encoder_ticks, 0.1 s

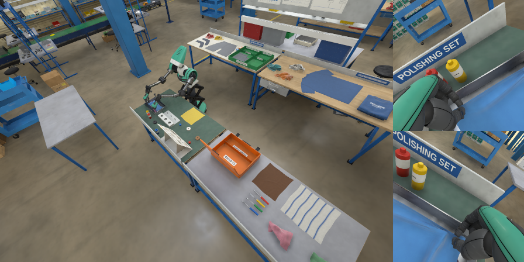R joints 67 11 -32 62 29 -70 25, 721 -101 65, 0 18 -98, 100 3 0, 0, tips 16 46 122, 16 62 124, 6 45 62, -10 43 56, -22 42 51. L joints 69 12 -36 60 32 -69 26, 724 99 63, 0 -17 -99, -100 4 0, 0, tips 16 -44 122, 16 -58 124, 7 -45 62, -10 -43 56, -22 -42 51. Torso joints 198. Base. Camera 1298 1946 1656, -35 -53 -78, -74 66 -12
2809,2175,1682,2753,2378,1246,2330,0,16,46,122,16,62,124,6,45,62,-10,43,56,-22,42,51,2830,2186,1639,2733,2410,1265,2339,0,16,-44,122,16,-58,124,7,-45,62,-10,-43,56,-22,-42,51,198,0,0,2048

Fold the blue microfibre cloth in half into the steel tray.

2817,2170,1683,2732,2379,1255,2322,0,16,48,121,16,59,124,6,45,63,-10,43,56,-21,41,51,2840,2178,1639,2710,2410,1273,2333,0,17,-56,117,19,-44,118,7,-45,63,-10,-42,56,-21,-41,51,198,0,0,2048
